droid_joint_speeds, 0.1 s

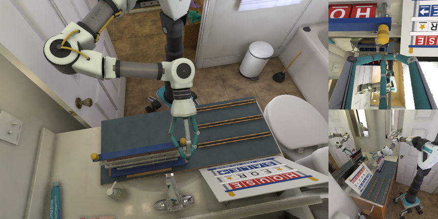R joints 57 79 -82 130 17 -82 39, 562 -471 325, 62 -47 -63, 76 54 36, 7, tips 0 -10 199, 8 5 199, -9 5 199. Torso joints 535. Base. Camera 639 -606 945, -38 28 -88, 66 75 -5

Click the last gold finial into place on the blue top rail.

[0.52, -0.05, -0.03, -0.17, 1.15, -0.11, -0.47, 0.95, 0.000, 0.000, 0.000, 0.000, 0.000, 0.000, 0.000, 0.000, 0.000, 0.000, 0.000, 0.000, 0.00]
